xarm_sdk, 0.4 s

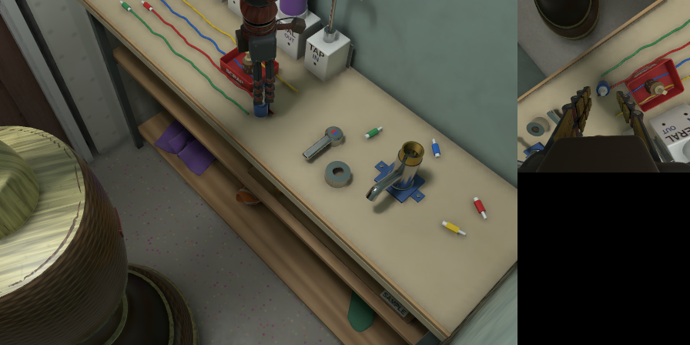R 580 201 92, 1 0 -100, 14 99 0, 54. Camera 310 -536 973, 18 50 -85, 94 -35 0
arm.set_servo_cartesian([580.2, 201.0, 92.2, 179.9, 0.5, 172.1])
arm.set_gripper_position(348)

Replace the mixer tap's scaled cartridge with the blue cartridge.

arm.set_servo_cartesian([580.9, 199.2, 51.0, 180.1, 0.2, 172.6])
arm.set_gripper_position(90)
